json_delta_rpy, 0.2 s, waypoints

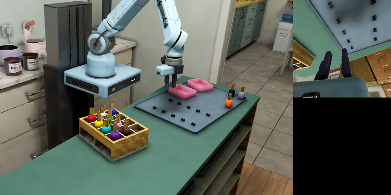R 554 -127 1031, 7 -3 -100, 36 93 0, 26. Base. Camera 1105 -1252 1524, -47 78 -41, 84 54 7

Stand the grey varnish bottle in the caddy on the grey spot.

{"arm": {"position": {"x": 23.4, "y": 50.5, "z": -1.9}, "rotation": {"roll": -0.4, "pitch": -1.0, "yaw": 6.3}}}
